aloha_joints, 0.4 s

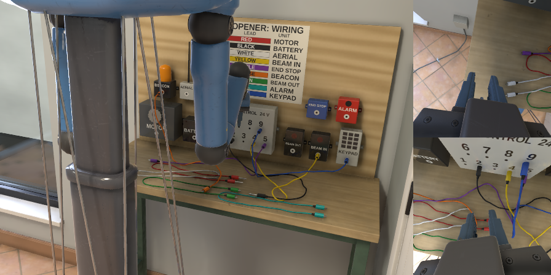R joints -1 2 129 8 -107 -15, 481 -178 220, 40 14 -91, 35 -94 1, 24. L joints 26 -16 140 10 -103 -21, 366 311 185, 39 0 -92, 0 -100 0, 26. Torso joints 778. Base. Camera -986 -597 699, 89 32 -34, 35 -94 3
[0.449, -0.271, 2.439, 0.176, -1.804, -0.374, 0.27, -0.021, 0.031, 2.258, 0.139, -1.867, -0.265, 0.26, 0.778, 0.000, 0.000, 0.000]

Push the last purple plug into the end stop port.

[0.450, -0.271, 2.439, 0.176, -1.804, -0.374, 0.27, -0.237, 0.027, 2.199, 0.225, -1.823, -0.420, 0.26, 0.778, 0.000, 0.000, 0.000]
